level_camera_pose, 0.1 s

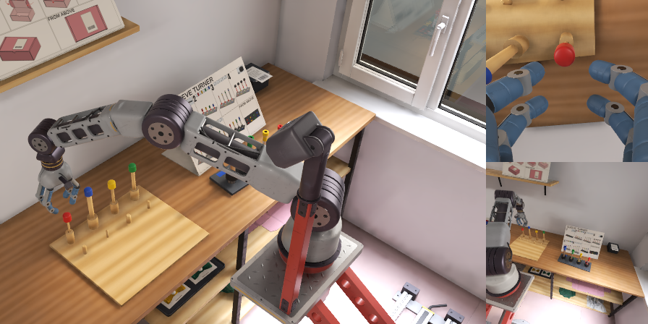R -474 1249 1223, 0 100 0, -70 0 -71, 40, tips 18 -28 147, 18 28 147, -18 28 147, -18 -28 147. Base. Camera 1425, 4 65 76, 100 -6 0
R381812556500600500430500429040t500500500i500500500m500500500r500500500 B500500500

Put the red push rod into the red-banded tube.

R382813556500600500430500429040r500501500
